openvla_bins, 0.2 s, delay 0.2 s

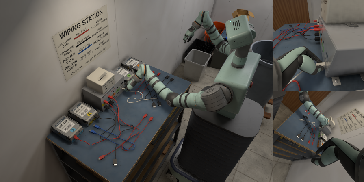R 368 -362 1611, -9 58 81, -85 38 -37, 8, tips 13 25 105, 13 54 105, 5 36 62. L -86 -15 1545, -56 29 78, 29 -81 51, 0, tips 9 -31 103, 13 -48 106, 6 -37 53. Base. Camera 1132, 0 -70 -71

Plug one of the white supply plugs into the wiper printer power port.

128 128 128 128 128 128 25 128 128 128 128 128 128 128 128 128 128 128 128 126 130 131 0 128 129 129 128 128 128 128 128 128 128 128 128
